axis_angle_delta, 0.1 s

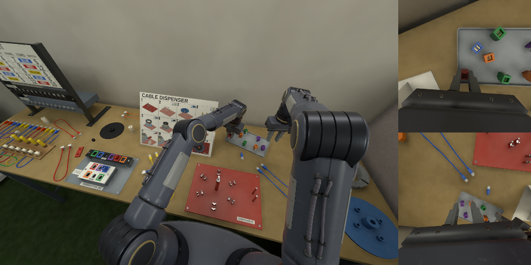R 565 -217 168, 0 0 -100, -20 98 0, 28. L 672 -32 34, 14 0 -99, -40 -92 -6, 16. Base. Camera 52 17 692, 66 15 -73, 22 -97 0

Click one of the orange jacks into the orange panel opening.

right position: 0.0 0.0 0.0
left position: -0.1 0.0 0.5; rotation: -0.42 -0.89 -0.16 0.1; gripper: 0.0
base: 0.0 0.0 0.0
